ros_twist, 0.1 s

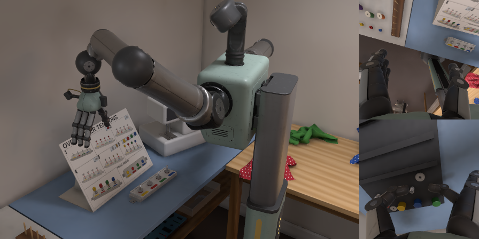R 282 -716 53, 0 0 -100, 38 92 0, 37, tips 0 -30 129, 23 101 130, 0 25 131, -23 102 130. L 410 338 428, 0 0 -100, 0 -100 0, 126, tips 0 76 145, 23 -74 147, 0 -74 147, -23 -74 147. Base. Camera -312 1330 1047, 35 -83 -43, -92 -40 2

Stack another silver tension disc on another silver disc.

right_twist: {linear: {x: 0.004, y: 0.010, z: -0.058}, angular: {x: 0.00, y: 0.00, z: 0.00}}
right_gripper: {position: 0.035}
right_thumb: {thumb_x: 0.000, thumb_y: 0.000, thumb_z: 0.000}
right_index: {index_x: 0.000, index_y: 0.000, index_z: 0.000}
right_middle: {middle_x: 0.000, middle_y: 0.000, middle_z: 0.000}
right_ring: {ring_x: 0.000, ring_y: 0.000, ring_z: 0.000}
left_twist: {linear: {x: 0.000, y: 0.000, z: 0.000}, angular: {x: 0.00, y: 0.00, z: 0.00}}
left_gripper: {position: 0.126}
left_thumb: {thumb_x: 0.000, thumb_y: 0.000, thumb_z: 0.000}
left_index: {index_x: 0.000, index_y: 0.000, index_z: 0.000}
left_middle: {middle_x: 0.000, middle_y: 0.000, middle_z: 0.000}
left_ring: {ring_x: 0.000, ring_y: 0.000, ring_z: 0.000}
cmd_vel: {linear: {x: 0.000, y: 0.000}, angular: {z: 0.00}}
